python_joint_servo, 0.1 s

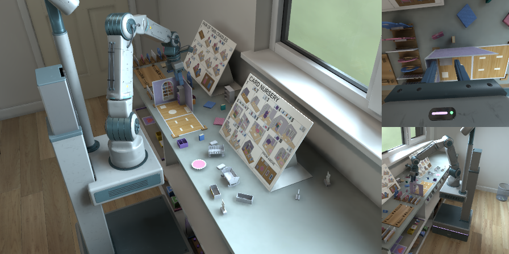R joints -63 19 -23 107 2 50 40, 422 320 856, 14 0 -99, -1 -100 0, 42. Torso joints 341. Base. Camera -110 -1229 1710, 29 77 -57, 92 -38 -5
arm.servo_j([-1.096, 0.323, -0.397, 1.868, 0.042, 0.864, 0.705])
arm.gripper.move(0.042)
torso.move(0.341)
base.move(0.000, 0.000, 0.000)

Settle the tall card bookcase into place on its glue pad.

arm.servo_j([-1.086, 0.356, -0.389, 1.893, 0.058, 0.813, 0.709])
base.move(0.000, 0.000, 0.001)
